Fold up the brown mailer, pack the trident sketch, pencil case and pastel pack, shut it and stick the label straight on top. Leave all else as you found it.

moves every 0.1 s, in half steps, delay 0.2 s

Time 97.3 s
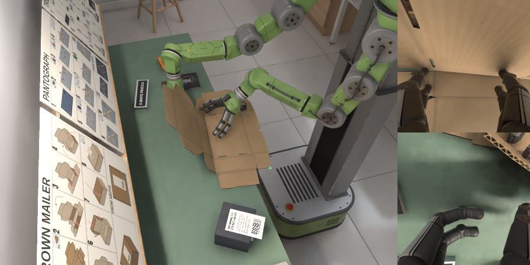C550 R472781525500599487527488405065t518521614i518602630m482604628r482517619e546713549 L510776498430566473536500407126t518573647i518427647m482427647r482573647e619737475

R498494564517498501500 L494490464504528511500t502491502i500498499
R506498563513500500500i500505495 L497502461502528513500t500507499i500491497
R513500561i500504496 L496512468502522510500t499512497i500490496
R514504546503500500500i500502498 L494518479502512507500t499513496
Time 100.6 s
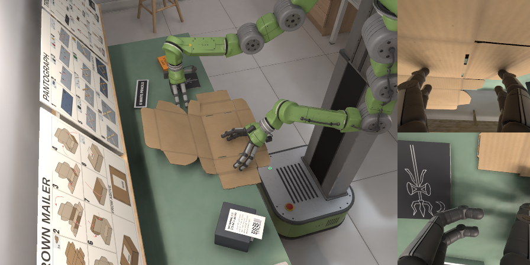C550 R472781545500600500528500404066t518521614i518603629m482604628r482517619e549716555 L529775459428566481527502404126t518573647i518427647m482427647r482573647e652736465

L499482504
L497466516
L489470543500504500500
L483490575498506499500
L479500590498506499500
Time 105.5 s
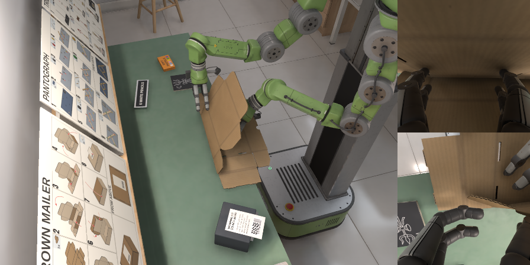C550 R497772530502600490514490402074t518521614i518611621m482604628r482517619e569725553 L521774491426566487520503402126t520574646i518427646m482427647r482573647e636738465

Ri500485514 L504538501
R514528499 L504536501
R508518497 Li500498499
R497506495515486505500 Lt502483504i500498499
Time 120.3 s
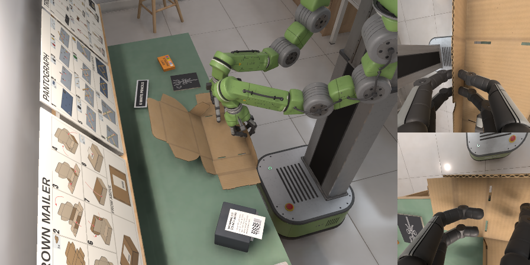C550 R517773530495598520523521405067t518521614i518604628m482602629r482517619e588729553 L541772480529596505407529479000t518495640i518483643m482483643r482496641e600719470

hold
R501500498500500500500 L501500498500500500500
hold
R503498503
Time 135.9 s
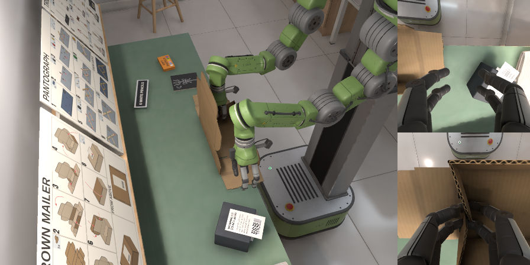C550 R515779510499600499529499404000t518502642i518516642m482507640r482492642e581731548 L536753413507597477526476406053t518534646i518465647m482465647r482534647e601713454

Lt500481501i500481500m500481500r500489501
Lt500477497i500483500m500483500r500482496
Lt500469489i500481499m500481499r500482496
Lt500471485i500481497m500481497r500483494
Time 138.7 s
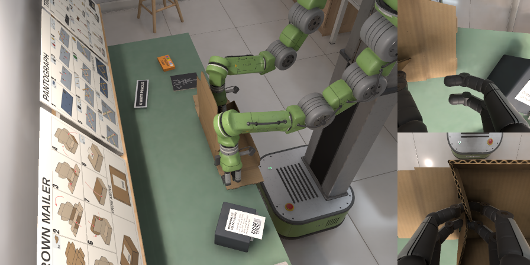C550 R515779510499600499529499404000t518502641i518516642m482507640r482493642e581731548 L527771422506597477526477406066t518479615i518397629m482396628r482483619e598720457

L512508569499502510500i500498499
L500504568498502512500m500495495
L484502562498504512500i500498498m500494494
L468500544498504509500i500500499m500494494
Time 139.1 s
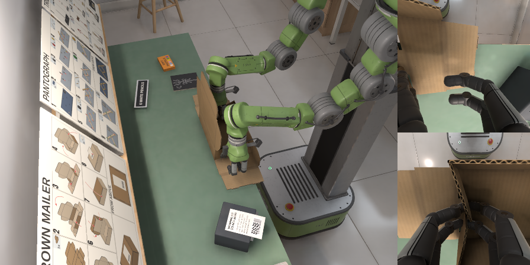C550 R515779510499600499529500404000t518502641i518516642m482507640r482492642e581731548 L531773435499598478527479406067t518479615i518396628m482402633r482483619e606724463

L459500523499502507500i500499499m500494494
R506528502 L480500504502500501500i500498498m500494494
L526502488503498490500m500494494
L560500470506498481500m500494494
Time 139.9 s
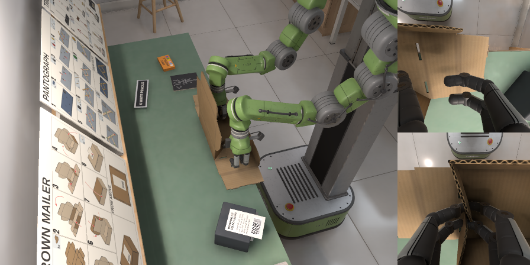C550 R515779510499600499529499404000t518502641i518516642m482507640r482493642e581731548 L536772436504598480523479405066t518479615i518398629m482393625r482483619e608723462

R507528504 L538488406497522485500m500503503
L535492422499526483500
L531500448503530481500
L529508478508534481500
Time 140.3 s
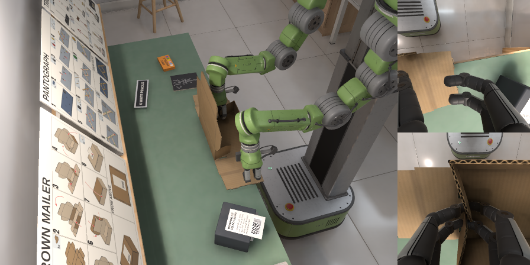C550 R515779510499600499529499404000t518502641i518516642m482507640r482493642e581731548 L545770418511597478507477403066t518479615i518397629m482395627r482483619e609721458

L533514499510534482500
L535518517511532483500
L538522535513530485500
L522520548511518491500
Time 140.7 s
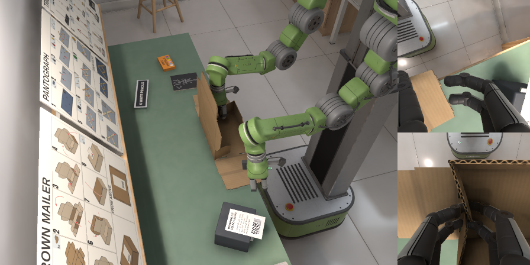C550 R515779510499600499529499404000t518502641i518516642m482507640r482493642e581731548 L552771414518596480482483403066t518479615i518397629m482396628r482483619e611719458

L497516553504498501500
L475508542498480509500
L466500521494470513500
L464494511491466516500
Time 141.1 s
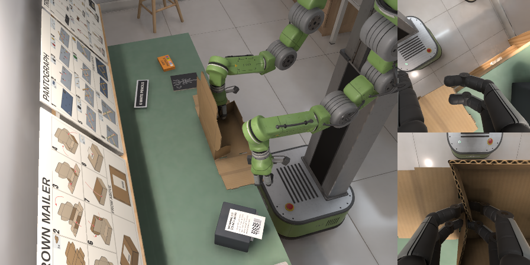C550 R515779510499600499529499404000t518502641i518516642m482507640r482493642e581731548 L555775424520597484474489404066t518479615i518397629m482396628r482483619e614721460

L464494517493464518500e495504503
L467494530493464518500m500500499e499502507
L468494541493466518500
L469496552494468516500m500500499
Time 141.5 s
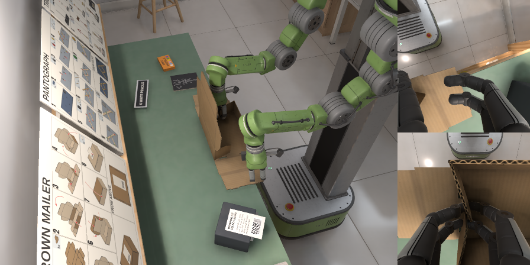C550 R515779510499600499529499404000t518502641i518516642m482507640r482493642e581731548 L548774428512598482502481402066t518479615i518397629m482398629r482483619e613722461

L469498561495470515500m500494495
L475500566498476512500i500496496m500490493
L484502571i500494495m500490492
Ri500494499 L501502567502494501500i500494495m500488490
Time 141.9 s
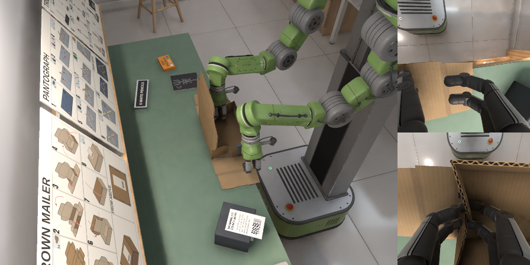C550 R515779510499600499529500404000t518502641i518516642m482505640r482491642e581731548 L543773436506598479522478405055t518479615i518409638m482406635r482483619e613724464

L519500548i500494495m500493493
L509498526t500500499i500494494m500498498
Rm500493497r500506498 L472496508502500501500i500494494m500503503
L448480493i500494495
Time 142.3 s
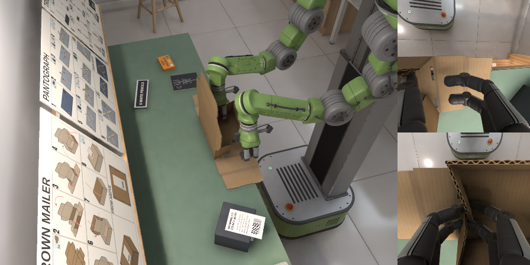C550 R515779510499600499529499404000t518503641i518517642m482507640r482492642e581731548 L544773448506598479526479406059t518479615i518405635m482393624r482483619e616724466

L455458482504500501500i500494494
R507530504 L478440471507500501500
L499434457513500503500i500494494
R507528504 L523450436519500506500
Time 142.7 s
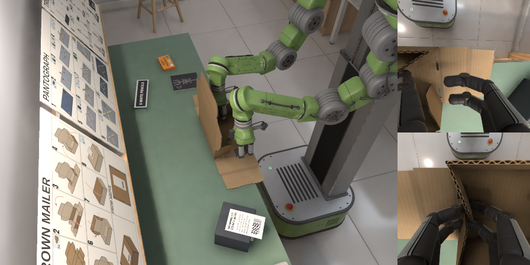C550 R515780510499600499529499404000t518503641i518517641m482507640r482492642e581731548 L536767446505598481526481405063t518479614i518401632m482397629r482483619e608720464

L543478416528500508500i500494494
L559504403530500508500
L565514403530498508500
L569524409527492505500
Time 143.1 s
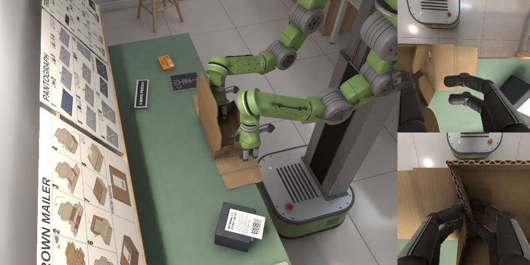C550 R515780510499600499529499404000t518504641i518517641m482507640r482492642e581731548 L542759433500600497527497404065t518479614i518399631m482397629r482483619e612718459

L571534416524488502500
L573544423521486503500
L575548425520486501500
L565560437517488501500
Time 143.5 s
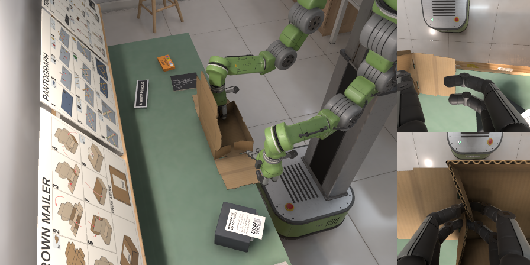C550 R515780510499600499529499404000t518504641i518517641m482507640r482492642e581731548 L557764415495599516532517407065t518479614i518399631m482397629r482483619e617719453

L544582458514492502500
L521602478512496502500
L508612491510498501500
L500612500506498502500
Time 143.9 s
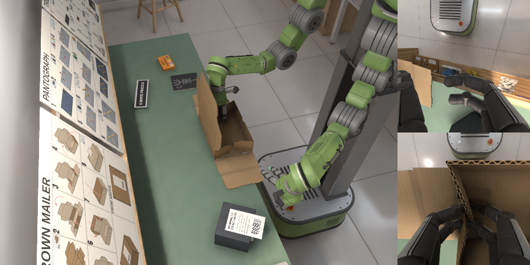C550 R515780510499600499529499404000t518503641i518517641m482507640r482492642e581731548 L568778404492595529538530412065t518479614i518399631m482397629r482483619e618723448

L494606510502500501500
L492578512
L495538509
L497510503
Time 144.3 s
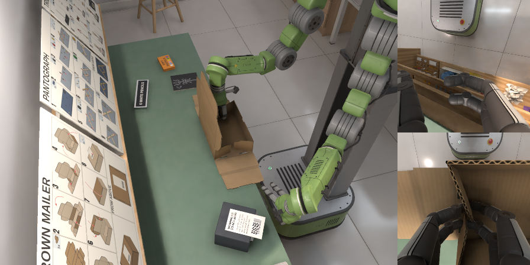C550 R515780510499600499529499404000t518503641i518517641m482507639r482492642e581731548 L569800405491594534538535414065t518479614i518399631m482397629r482483619e617728445

hold
hold
L488502532
L480504564
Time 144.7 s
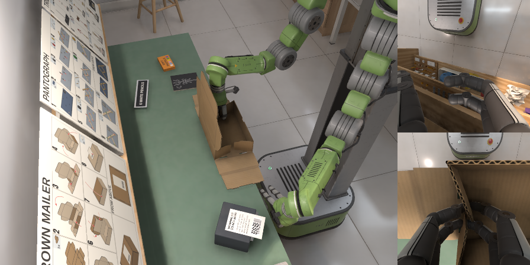C550 R515780510499600499529499404000t518503641i518517641m482507639r482492642e581731548 L569802405491594533538534414065t518479614i518399631m482397629r482483619e618728446

L475504584
L476498577
L484478549
L493454520
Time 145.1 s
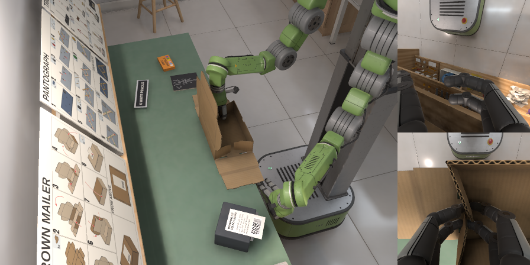C550 R515780510499600499529499404000t518503641i518517641m482507639r482492642e581731548 L565803418491594532538533414065t518479614i518399631m482397629r482483619e621730455

L496436505500500500500m500496496
L493432505496504499500m500495495
Re506506502 L488432508490508499500e503480508
L481432513487512500500m500497497
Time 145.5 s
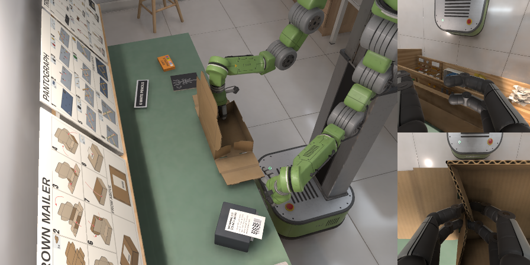C550 R515780510499600499529499404000t518503641i518517641m482507639r482492642e581731548 L564793422491595531538532413065t518479614i518399631m482396628r482483619e623729458

L473434519486518501500m500498498
L466438524486526501500m500498498
L463448534490528502500
L461458540495528503500
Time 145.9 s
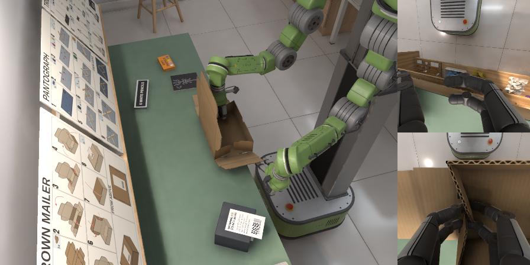C550 R515780510499600499529499404000t518503641i518517641m482507639r482492642e581731548 L560779425493597522528523407065t518479614i518399631m482396628r482483619e623725460

L461472546496526505500m500497497
L469484539497520503500
L494500500499504502500m500497497
L522512453498490499500m500498497
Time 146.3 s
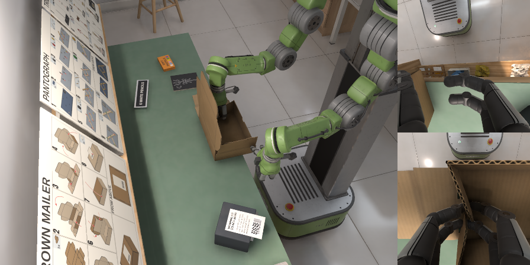C550 R515780510499600499529499404000t518503641i518517641m482507639r482492642e581731548 L553772433495598517509518402065t518479614i518399631m482398630r482483619e621723460

L537522426497480495500
L540526419497480495500m500499499
L540518416497480495500m500499500
L536506418495484496500
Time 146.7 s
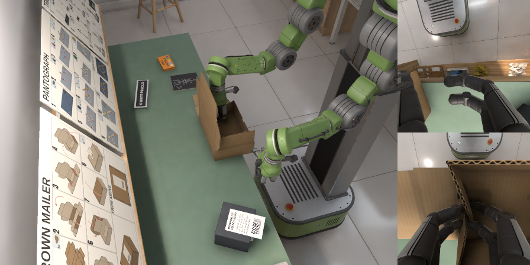C550 R515780510499600499529499404000t518504641i518518641m482507639r482492642e581731548 L557774424495599516517516403065t518479614i518399630m482397628r482483619e621724458

L523500446497490497500m500501501
hold
L500500497
hold
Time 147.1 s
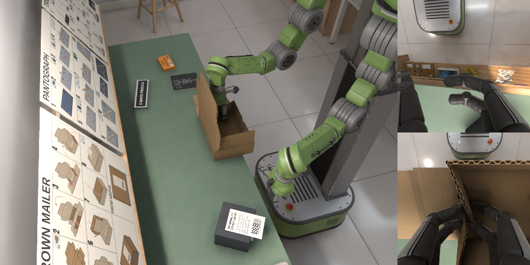C550 R515780510499600499529499404000t518504641i518517641m482507639r482492642e581731548 L563776410495599514526515405065t518479614i518399630m482396628r482483619e620723455

L497500500498500499500t500501502i500499500m500505505r500505508
Lt500514515i500506505m500516512r500512511
Lt500516515i500514511m500517513r500513511
Lt500515511i500516511m500510507r500514510
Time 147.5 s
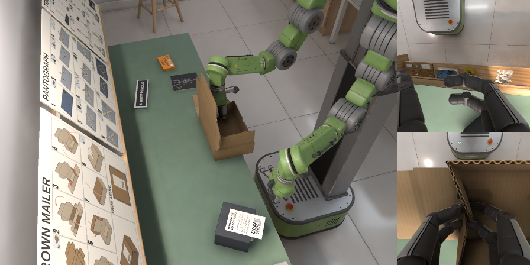C550 R515780510499600499529499404000t518504641i518517641m482507639r482492641e581731548 L563775410496599514526514405066t518480616i518399631m482398630r482486623e620723455

Lt500515507i500518511m500512507r500515509
Lt500516507i500518510m500512506r500515508
Lt500519508i500509505r500516508
Lt500516508i500504502m500504502r500517507
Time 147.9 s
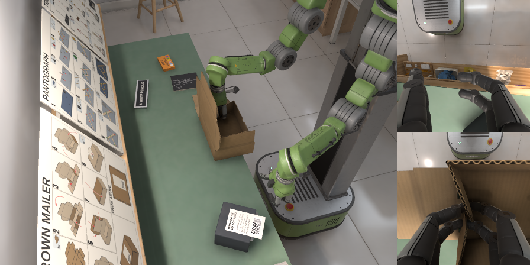C550 R515780510499600499529499404000t518504641i518517641m482507639r482492641e581731548 L563775410496599513526514405065t518505633i518424648m482424647r482506638e620723455

Lt500513507i500503501r500516505
Lt500510506i500503501r500514504
Lt500509505i500503501m500500499
Li500505501m500501500
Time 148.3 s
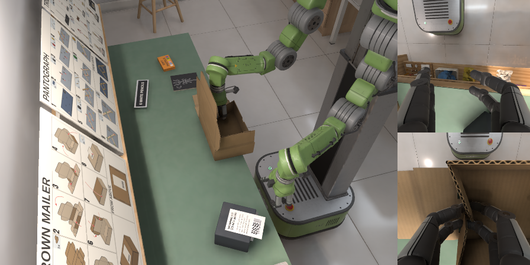C550 R515780510499600499529499404000t518504641i518517641m482507639r482492642e581731548 L563775410496599513526514405077t518522642i518429650m482429650r482523645e620723455

Li500505501m500504501
L495500503i500506501m500509502
L475492520i500507501
L452484541i500508501m500508502
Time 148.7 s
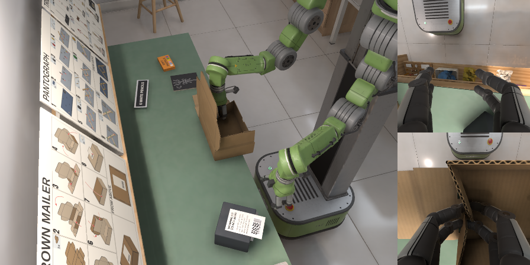C550 R515780510499600499529499404000t518504641i518517641m482507639r482492642e581731548 L563775411496599513526514405077t518529646i518436651m482433651r482530647e620723455

L437480552i500508501m500508501
L436480553i500508500m500508501
L436478553i500507500m500506500
L438478555i500507500m500506500
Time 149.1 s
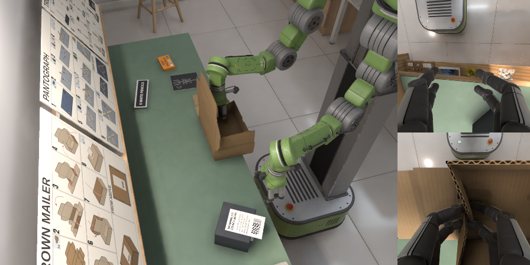C550 R515780510499600499529499404000t518504641i518517641m482507639r482492642e581731548 L554772418496599513526514404069t518529646i518445652m482443652r482530647e616723455

L437478552i500507499m500506499
L442482550i500507499m500506499
L460488532i500506499m500507499
Li500506498m500507499
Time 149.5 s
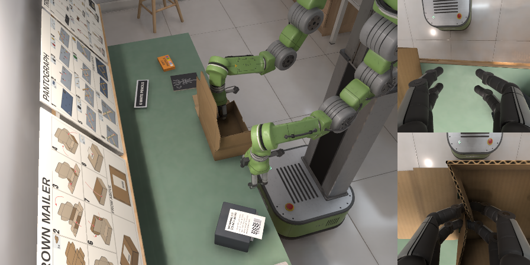C550 R515780510499600499529499404000t518504641i518517641m482507639r482492641e581731548 L540767431497599513526513404058t518529646i518456652m482452652r482530647e609721456

Li500506498m500507499
Li500506498m500507498
L500500500i500506498m500506498
Li500506498m500506498
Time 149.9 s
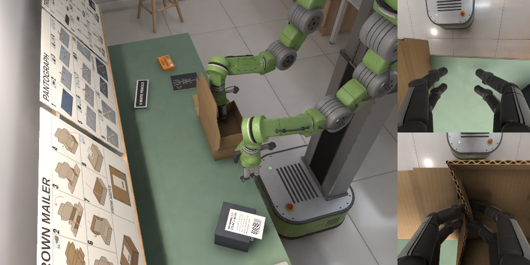C550 R515780510499600499529499404000t518504641i518517641m482507639r482492641e581731548 L538767432496599513526514405051t518529646i518463650m482460651r482530647e608721456

L494494513503498500500i500506498m500507497r500499500
L487484536509500502500
L483476554515500505500
L481474563519500506500
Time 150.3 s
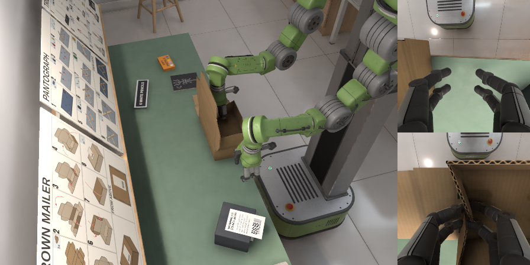C550 R515780510499600499529499404000t518504641i518517641m482507639r482492641e581731548 L537765435495599516527516405043t518529646i518470647m482469647r482529647e608721456

L482476561525500505500m500501500
L483482557530500508500
L483490554532500509500
L483498554531500510500
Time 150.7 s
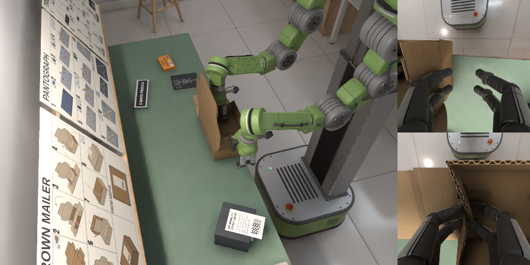C550 R515780510499600499529499404000t518504641i518518641m482507639r482492641e581731548 L534760447492596528526530408042t518529646i518471647m482471647r482529647e608721457

L484510549523500507500i500498500m500498500
L486524544513500503500i500495500
R507522504 L490528533i500493501m500494501
R506512505 L494522519498500499500i500493501m500494501
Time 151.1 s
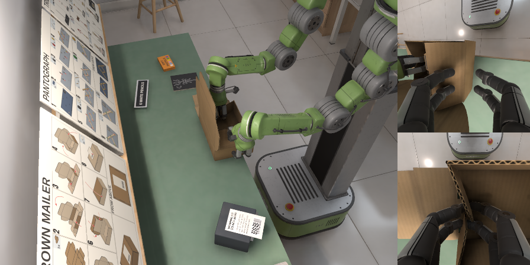C550 R515780510499600499529499404000t518503641i518517641m482506639r482492642e581731548 L531760457487588545524547415038t518529646i518476646m482475646r482529647e608724457

R506502505 L498516509494500498500i500495501m500495501
R505494507 L499514504491500498500i500497501m500496501
R506490505i500491498 L500514506487500497500i500500501
R505490504r500506498 L502516507478500495500i500502500
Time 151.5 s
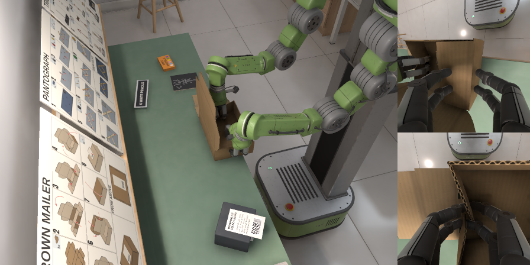C550 R515779511500600500529500404000t518504641i518519643m482506640r482491642e581732548 L530764460488589544524545414045t518529646i518468647m482469646r482529647e608725458

Ri500493498 L503518508470500492500m500500501
L502518510468500491500i500503500m500502500
Ri500494499 L499514507468500491500t500499500r500498500
L499512507468500491500t500494499i500509498m500509498r500491498
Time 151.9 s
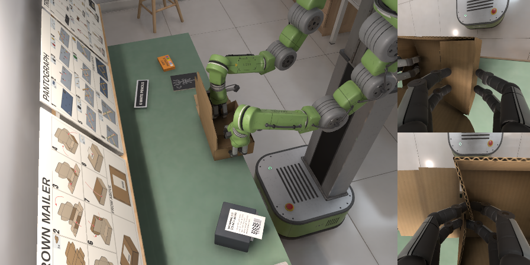C550 R516778511500600500529500404000t518504642i518518643m482506640r482491643e581731549 L530767461491595530525531408045t518529646i518469647m482468647r482529647e608725461

R500502500 L500512506468500491500i500508498
R500504500 L499512507468500491500t500494499m500508498r500491498
R502506501 L499510507474500494500t500494499i500505499r500491498
Lt500497499i500501500m500502499r500495499
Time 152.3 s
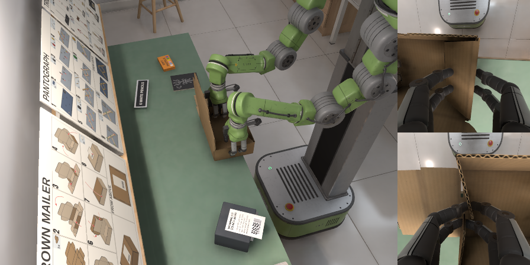C550 R515778511500600500529500404000t518504642i518519643m482506640r482491643e581731548 L530770462498600506527506404035t518526646i518476645m482475646r482525646e606723465

R502504501 Lt500499500i500498501m500499501r500497500
Li500497501m500498501r500498500
Lt500500501i500496501m500497501r500499500
Li500498500m500497500r500499500
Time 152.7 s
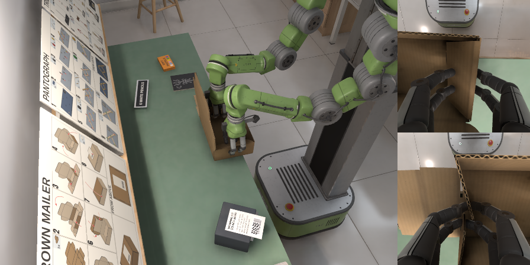C550 R515778511500600500529500404000t518504641i518519643m482506640r482491643e581731548 L529770462499600500527500404036t518527646i518475646m482475646r482526646e605723466

Lm500497500r500499500
Lt500500499i500499500r500499500
Lr500499500
L503504500t500493498i500508499m500509499r500490498
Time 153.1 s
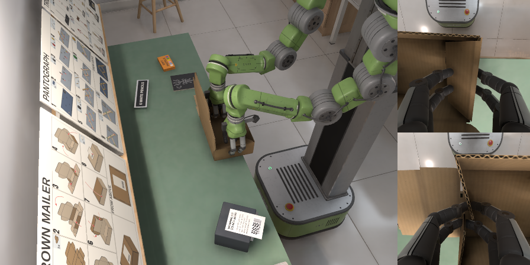C550 R515778511500600500529500404000t518504641i518519643m482506640r482491643e581731549 L529770462499600500527500404039t518528647i518473646m482472646r482527646e605723466

L501508498t500483495i500522494m500523493r500476492
L501512496500502500500t500483495i500522493
L500514497t500483495i500519494m500519494r500476492
L500512497501504498500t500486496r500479493
